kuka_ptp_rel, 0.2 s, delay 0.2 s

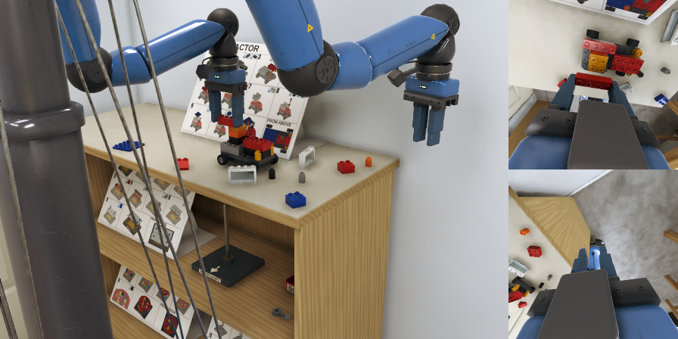R joints 15 19 85 0 -104 0, 534 -338 131, 0 0 -100, -26 -97 0, 24. L joints -16 0 108 0 -108 16, 418 120 122, 0 0 -100, 1 -100 0, 62. Torso joints 781. Base. Camera -445 -737 458, 69 62 -36, 66 -75 -3

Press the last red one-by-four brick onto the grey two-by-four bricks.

R: PTP_REL {A1 -0.02, A2 -0.03, A3 0.08, A4 -0.01, A5 -0.04, A6 0.02}
L: PTP_REL {A1 -0.14, A2 -0.12, A3 -0.81, A4 0.01, A5 0.94, A6 0.14}
L: GRIP(52.4)
